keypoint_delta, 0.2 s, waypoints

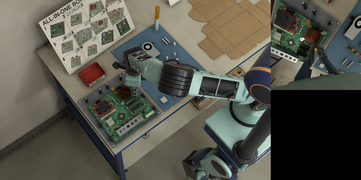R -27 1450 761, 0 100 0, 13 0 99, 15. Base. Camera 1521, -2 88 47, 100 2 0

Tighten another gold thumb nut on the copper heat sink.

R499498501495500522504500488 B500500500
